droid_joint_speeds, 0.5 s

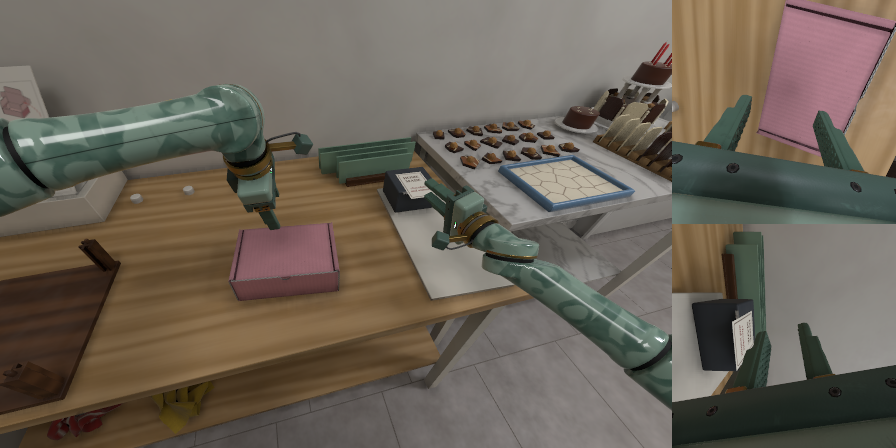R joints 24 49 -26 107 -13 -18 -32, 624 -293 958, 96 26 -2, -4 23 97, 30. L joints 105 20 -93 86 110 -92 3, 589 52 980, 27 -10 -96, -96 1 -27, 66. Torso joints 277. Base. Head -8 44. Camera 175 -12 1319, 71 -10 -69, -14 -99 0

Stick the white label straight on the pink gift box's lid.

[0.42, 0.12, -0.28, 0.03, 1.18, -1.01, 0.23, 0.73, 0.00, 0.00, 0.00, 0.00, 0.00, 0.00, 0.00, 0.40, 0.000, 0.000, 0.000, 0.000, 0.00, 0.00]
